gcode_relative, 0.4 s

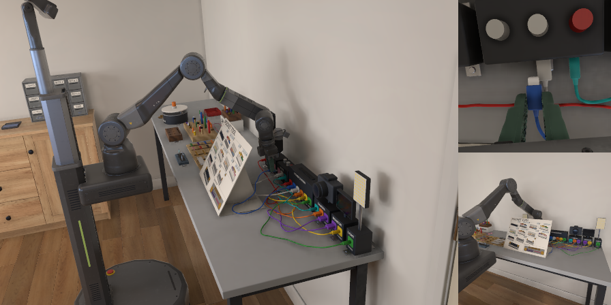R 676 -239 875, 14 8 -99, -7 -99 -9, 16. Base. Camera -18 -1761 1619, 29 88 -37, 94 -34 -7

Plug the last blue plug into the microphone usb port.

G91 G1 X7.5 Y90.6 Z-16.5 A-0.3 B-5.7 C-0.4 S0.0
